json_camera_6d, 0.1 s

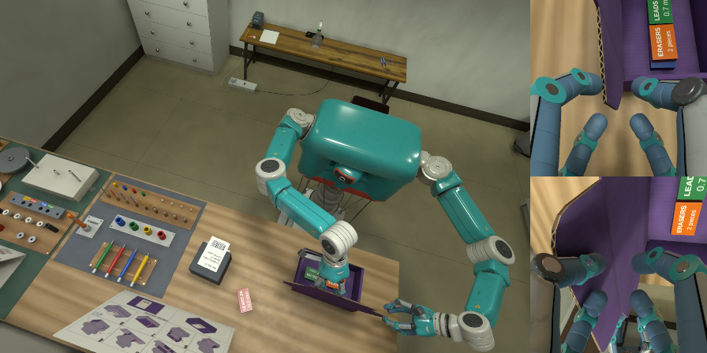R 193 313 780, 8 76 64, 91 -31 26, 31, tips 0 -22 123, 23 0 123, 0 22 123, -22 0 123. L 385 430 826, -73 16 67, -19 -98 3, 31, tips 0 22 123, 25 0 124, 0 -22 123, -22 0 123. Base. Camera 1077, 8 -52 -85
{"right": {"position": [0.193, 0.313, 0.780], "rotation": [-0.401, -0.568, 0.719, 0.913, -0.314, 0.261], "gripper": 0.031, "thumb": [0.000, -0.022, 0.123], "index": [0.023, 0.000, 0.123], "middle": [0.000, 0.022, 0.123], "ring": [-0.022, 0.000, 0.123]}, "left": {"position": [0.385, 0.430, 0.826], "rotation": [-0.662, 0.106, -0.741, -0.188, -0.982, 0.027], "gripper": 0.031, "thumb": [0.000, 0.022, 0.123], "index": [0.025, 0.000, 0.124], "middle": [0.000, -0.022, 0.123], "ring": [-0.022, 0.000, 0.123]}, "base": [0.000, 0.000, 0.000]}

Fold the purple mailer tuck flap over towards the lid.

{"right": {"position": [0.193, 0.315, 0.781], "rotation": [-0.401, -0.568, 0.718, 0.913, -0.314, 0.261], "gripper": 0.031, "thumb": [0.000, -0.023, 0.123], "index": [0.023, 0.000, 0.123], "middle": [0.000, 0.022, 0.123], "ring": [-0.023, 0.000, 0.123]}, "left": {"position": [0.383, 0.432, 0.829], "rotation": [-0.666, 0.109, -0.738, -0.188, -0.982, 0.025], "gripper": 0.032, "thumb": [0.000, 0.023, 0.123], "index": [0.022, 0.000, 0.123], "middle": [0.000, -0.022, 0.123], "ring": [-0.022, 0.000, 0.123]}, "base": [0.000, 0.000, 0.000]}
